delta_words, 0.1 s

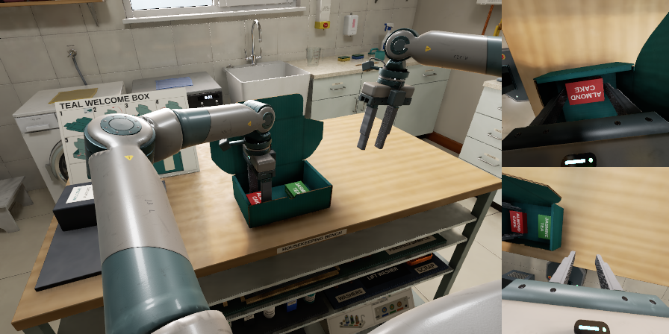R 318 376 731, -15 99 -5, 94 15 32, 50. L 2 516 671, 0 100 0, -31 0 95, 94. Base. Camera 539, -2 51 86, 100 5 0

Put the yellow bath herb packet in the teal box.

R right 0 L left 1 up 56 B500500500
